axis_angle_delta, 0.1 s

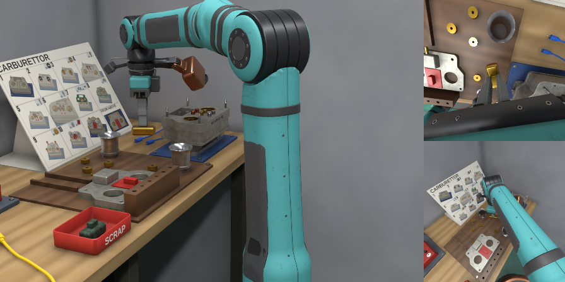R 654 -39 111, 0 0 -100, 82 -57 0, 11. Camera -736 672 539, 80 -53 -30, -55 -83 0

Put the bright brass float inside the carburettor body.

position: 1.8 -3.4 6.1; rotation: 0.00 0.00 1.00 20.0; gripper: 1.0
